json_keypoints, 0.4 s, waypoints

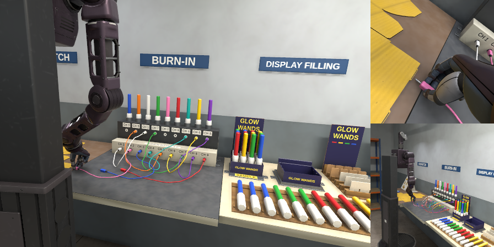R 277 50 15, -5 20 -98, 98 -20 -9, 7, tips 12 31 104, 20 51 105, 5 50 105, -8 33 51, -18 33 46. Base. Camera -577 -445 421, 98 1 -20, 2 -100 5
{"arm": {"points": [282.2, 25.3, 132.2, 263.3, 52.4, 16.1, 289.8, 46.9, 13.6], "thumb": [12.5, 30.6, 103.8], "index": [20.1, 51.2, 104.9], "middle": [4.9, 49.5, 105.0], "ring": [-8.1, 33.4, 50.8], "little": [-17.7, 33.1, 45.8]}, "base": [0.0, 0.0, 0.000]}

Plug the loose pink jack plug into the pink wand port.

{"arm": {"points": [288.6, 12.9, 160.8, 270.9, 43.9, 45.8, 290.0, 38.3, 43.1], "thumb": [14.6, 46.0, 97.6], "index": [18.8, 43.6, 102.1], "middle": [4.4, 41.4, 101.1], "ring": [-8.1, 33.9, 48.3], "little": [-17.8, 34.1, 44.1]}, "base": [0.1, 0.0, 0.000]}
